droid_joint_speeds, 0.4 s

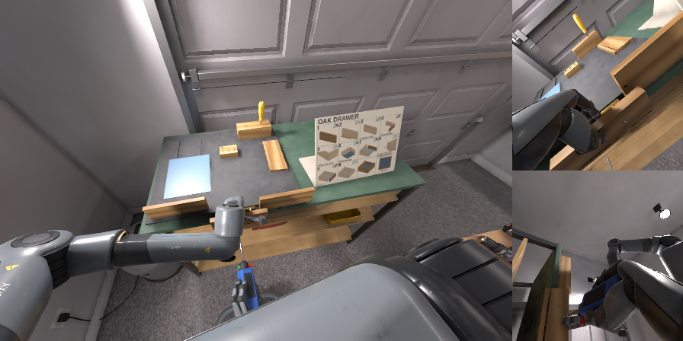R joints -7 30 -83 74 -133 -90 78, 216 -23 -6, 98 -16 10, 7 82 57, 36, tips 17 20 123, 26 71 125, 6 75 125, -14 68 122. L joints 57 33 -96 116 15 -77 100, 428 -66 30, -1 -1 -100, -98 20 1, 11, tips 17 -33 123, 25 -62 124, 6 -61 124, -14 -60 121. Torso joints 723. Base. Camera 124 -26 635, 62 -22 -75, -33 -94 0

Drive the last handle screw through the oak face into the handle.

[0.05, -0.18, 0.02, -0.07, 0.02, 0.10, -0.06, 0.77, 0.000, 0.000, 0.000, 0.000, 0.000, 0.000, 0.000, 0.000, 0.000, 0.000, 0.000, 0.000, 0.00, 0.00, 0.00, 0.00, 0.00, 0.00, 0.00, 1.00, 0.000, 0.000, 0.000, 0.000, 0.000, 0.000, 0.000, 0.000, 0.000, 0.000, 0.000, 0.000, 0.000, 0.000, 0.000, 0.000]
